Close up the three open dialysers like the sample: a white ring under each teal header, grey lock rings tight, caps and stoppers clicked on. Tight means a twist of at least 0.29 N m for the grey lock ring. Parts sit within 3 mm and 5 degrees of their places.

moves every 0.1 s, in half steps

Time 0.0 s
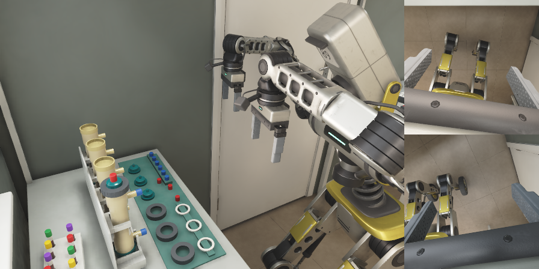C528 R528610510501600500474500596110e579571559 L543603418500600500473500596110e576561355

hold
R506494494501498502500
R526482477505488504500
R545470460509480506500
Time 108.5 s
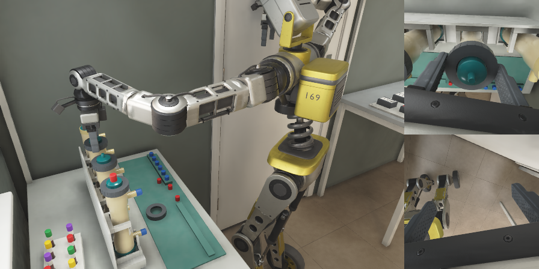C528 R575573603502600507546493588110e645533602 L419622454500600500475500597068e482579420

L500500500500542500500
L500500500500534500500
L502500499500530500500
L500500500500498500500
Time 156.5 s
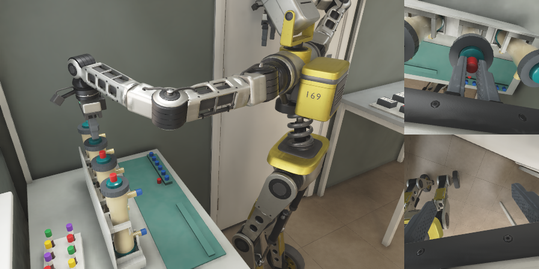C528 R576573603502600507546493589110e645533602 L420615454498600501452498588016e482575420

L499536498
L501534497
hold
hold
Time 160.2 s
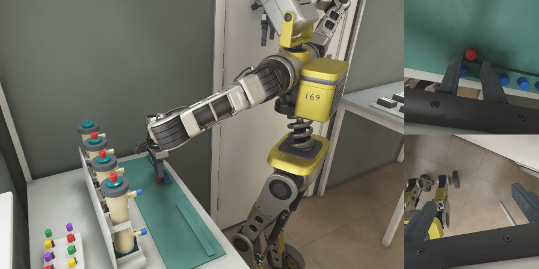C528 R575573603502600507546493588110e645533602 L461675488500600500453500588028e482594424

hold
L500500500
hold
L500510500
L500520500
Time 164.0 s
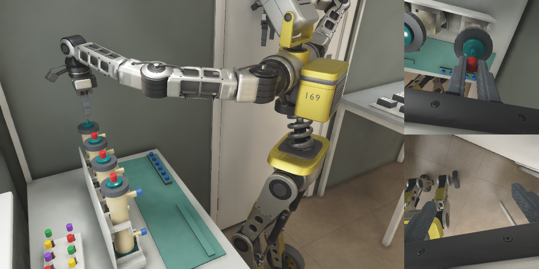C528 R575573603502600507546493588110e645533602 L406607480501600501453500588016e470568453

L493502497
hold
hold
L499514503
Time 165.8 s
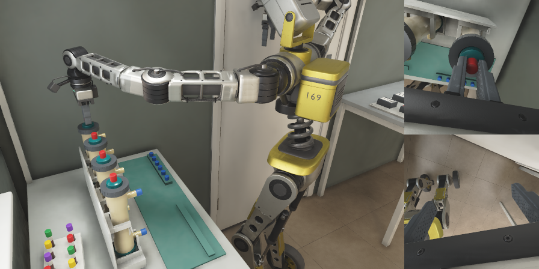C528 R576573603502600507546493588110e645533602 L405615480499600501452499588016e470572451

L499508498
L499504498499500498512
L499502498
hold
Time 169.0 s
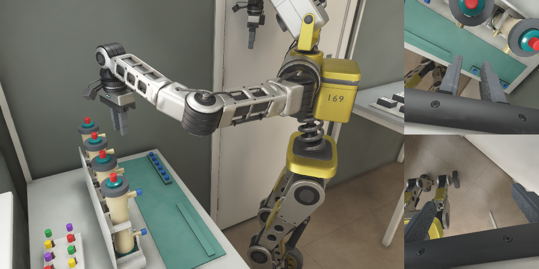C528 R555573591500600507520493598110e623533610 L444605444500600500430500571028e502572407

hold
hold
hold
R500500500
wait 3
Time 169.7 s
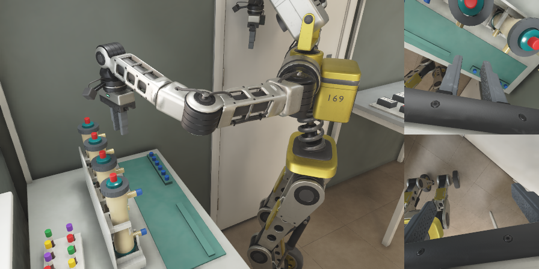C528 R556573591500600507520493598110e623533610 L444604444500600500430500571028e502572407

R500502500 L500502500
R500512500e500512500 L500512500e500512500
R500530500e500530500 L500530500e500530500
R500544500e500544500 L500544500e500544500
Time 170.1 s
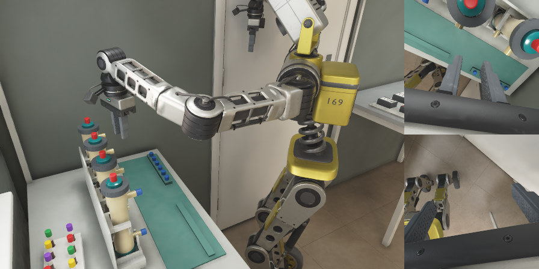C528 R556577591500600507520493598110e623536610 L444609444500600500430500571028e502575407

R500552500e499548503 L500552500e502548499
R500550500e499546503 L500550500e502544499
R500546500e501544502 L500546500e500542500
R500540500e500542500 L500540500e500542500
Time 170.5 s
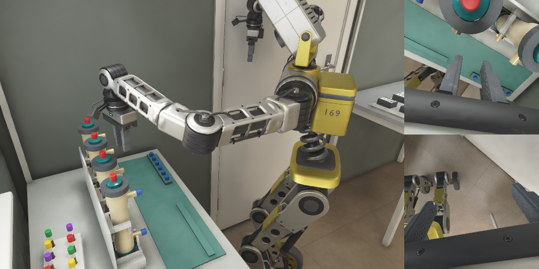C528 R556588591500600507520493598110e623546610 L444619444500600500430500571028e502584407

R500528500e500536496 L500528500e499536503
R500512500 Le498522504
hold
hold
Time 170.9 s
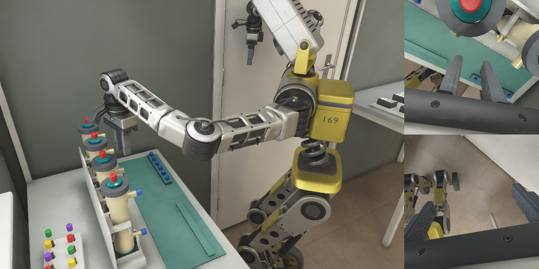C528 R556590591500600507520493598110e623551609 L444622444500600500430500571028e502589407

hold
hold
L507492515507488503500
L519484533515474505500
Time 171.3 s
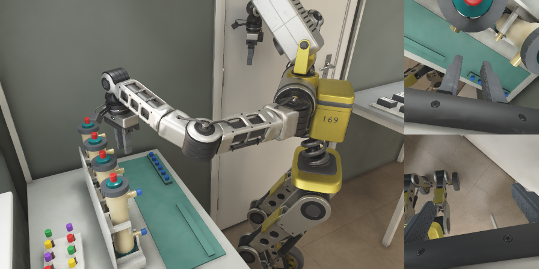C528 R556590591500600507520493598110e623551610 L444621445499600502428498569028e502589407

L532484558526458507500
L539494577536442508500
L545522587544434506500
L546552589546434502500
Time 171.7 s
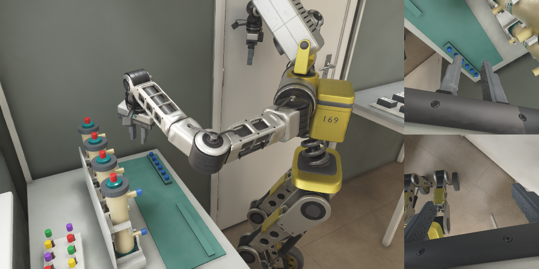C528 R556590591500600507520493598110e623551610 L453622462487596526406479528028e506593400

L542578582544442498500
L536592572542448495500
L532600565541454493500e532534473
L531602561540458492500e528532480
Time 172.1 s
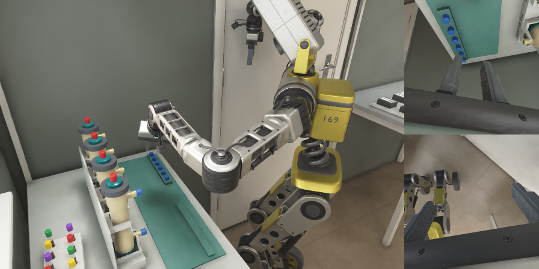C528 R556590591500600507520493598110e623551610 L460639476477587544403480490028e513602393

L531604561540460489500e521536489
L532604558539464487500
L526600550533470489500
L519592538525478491500
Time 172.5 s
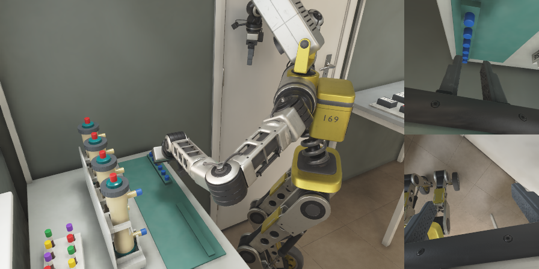C528 R556590591500600507520493598110e623551610 L466663489470574560409496459028e517610392

L512572523516486495500
L506550510508494497500
L502526503
hold
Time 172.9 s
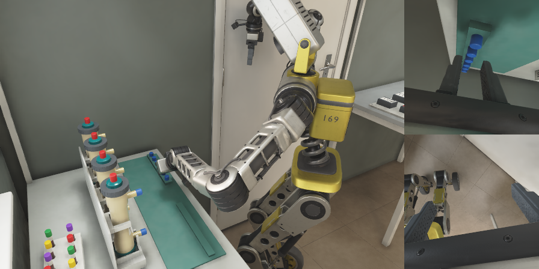C528 R556590591500600507520493598110e623551610 L468672491468571563411500455028e518616394

hold
hold
L498518501
L497534502
L498540501500498500500
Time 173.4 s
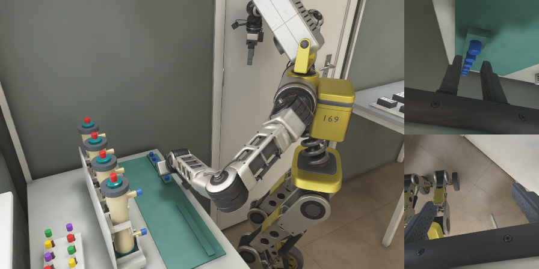C528 R556590591500600507520493598110e623551610 L467675491468571563411500455028e518618395

L500534500
L500520500
L500506500500500500472
hold
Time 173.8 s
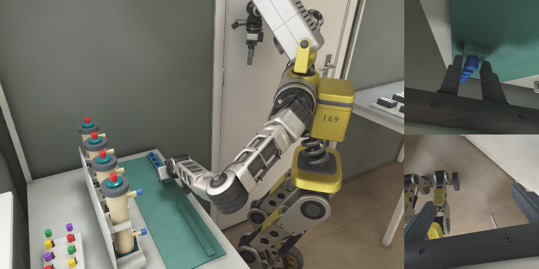C528 R556590591500600507520493598110e623551610 L467680491468571563411500454017e518620396

hold
L500500500
L500498500
L500482500
L499464498499502503500
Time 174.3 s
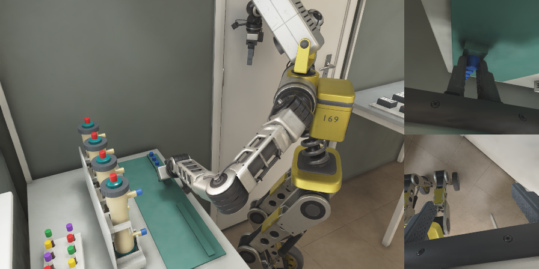C528 R556590591500600507520493598110e623551610 L467679491468571563411500454016e518620396

L498454489491506508500
L496456479481510514500
L489468460463520528500
L483482440443532538500
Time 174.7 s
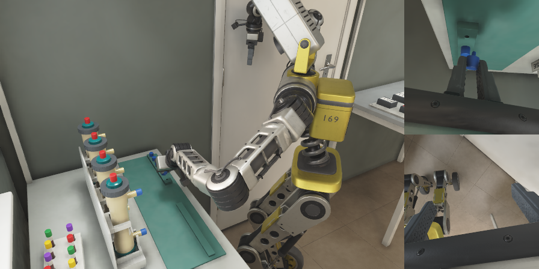C528 R556590591500600507520493598110e623551610 L466670486464575555409483463016e518614393

L482486422428544543500e494462490
L481484413417550545500e491462494
L479482410411552539500
L478480408407554532500
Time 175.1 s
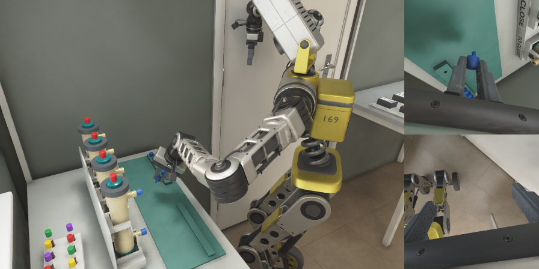C528 R556590591500600507520493598110e623551610 L462666469452585522416448517016e517607392

L475480404404554525500
L475480404403552518500
L476482406408548511500
L476486413416542505500
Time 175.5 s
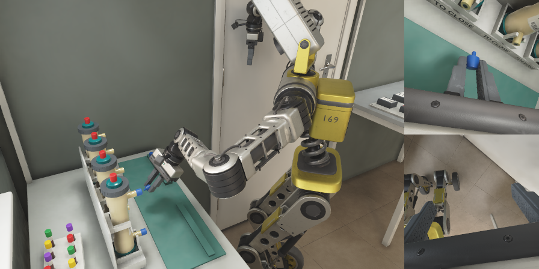C528 R556590591500600507520493598110e623551610 L457662449441579484441471576016e516604392

L480492430437530502500
L485496453460518499500
L492498476478508499500
L497500492
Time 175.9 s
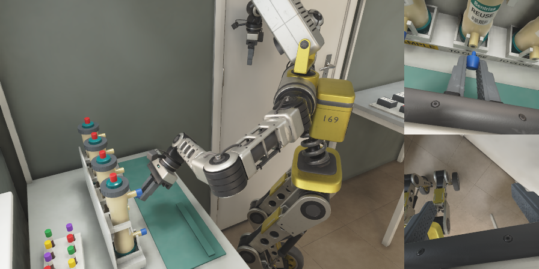C528 R556590591500600507520493598110e623551610 L454661438437571468454500589016e516603391

hold
hold
L498516501
L496530500
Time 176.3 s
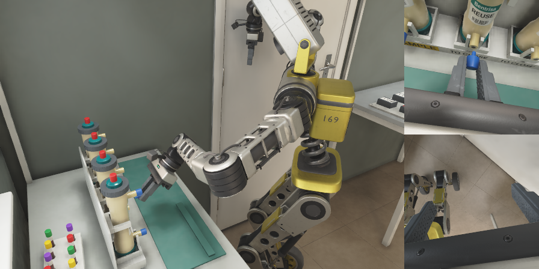C528 R556590591500600507520493598110e623551610 L454661437437570468454500589016e516603391

L492538498
L487536494
L479524492
L474510488
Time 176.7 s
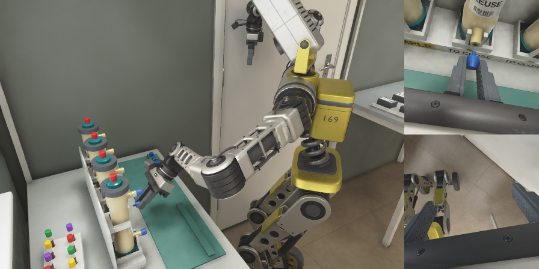C528 R556590591500600507520493598110e623551610 L450669436437571468454500589016e515606393

L472502485
L473498486
L475500487
L475498487
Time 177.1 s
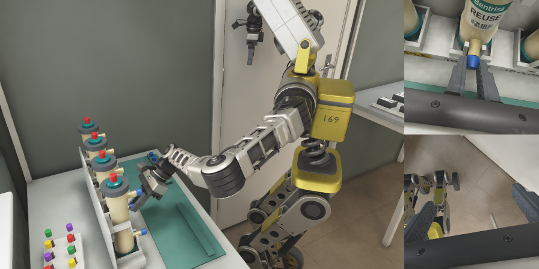C528 R556590591500600507520493598110e623551610 L446669434438571468454500589016e515606393

L474500485
hold
hold
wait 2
L482500490
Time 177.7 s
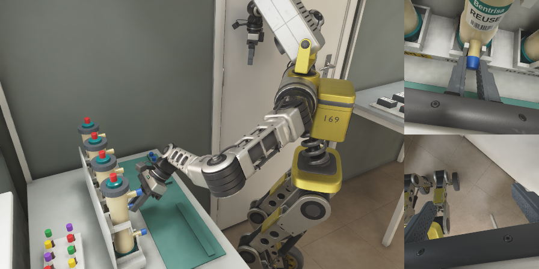C528 R556590591500600507520493598110e623551610 L446669434438572468455500589016e515605393

L487500494
L493500497
L497500499499500503513
hold
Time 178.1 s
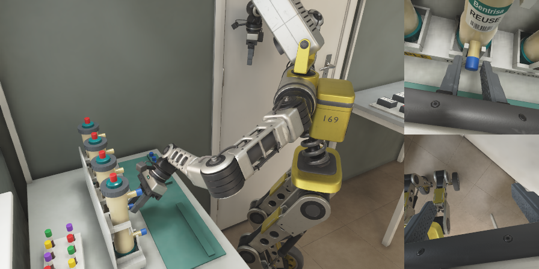C528 R556590591500600507520493598110e623551610 L446669434438571468454500589029e514606393

hold
hold
L504498502
L516492507
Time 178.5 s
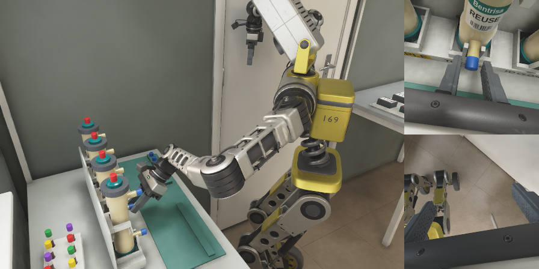C528 R556590591500600507520493598110e623551610 L446669434437571468454500589029e514606393

L530486514
L545484526
L554486537506498501500e497496502
L551490558529488501500
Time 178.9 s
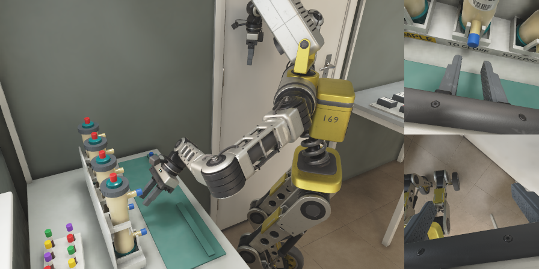C528 R556590591500600507520493598110e623551610 L456666441437572470453496588029e515605393

L539494577555474501500
L524498591578462496500
L513498600589454491500
L507494605595450485500
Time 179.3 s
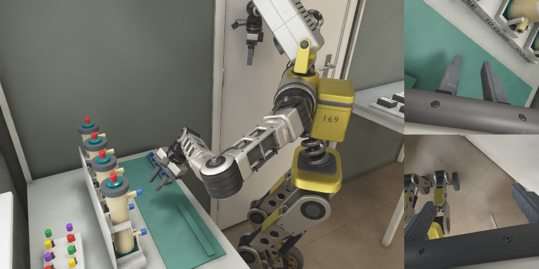C528 R556590591500600507520493598110e623551610 L461665461445583498430455556029e514607394

L506492603593448479500
L504492601591448471500
L506492603589448465500
L504496601585448458500e495524515
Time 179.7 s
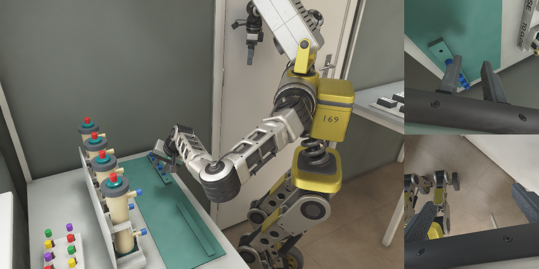C528 R556590591500600507520493598110e623551610 L462663483457583536410457492029e513611396

L506502596580452454500
L504518582568462457500
L504534563553470464500
L503538538531482478500
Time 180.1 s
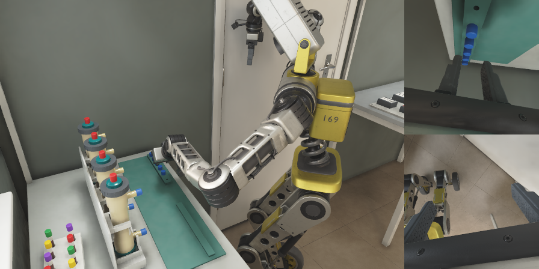C528 R556590591500600507520493598110e623551610 L463668499467572561410496456029e513619401

L501534516512492490500
L500522504
L500510500502500499500
hold
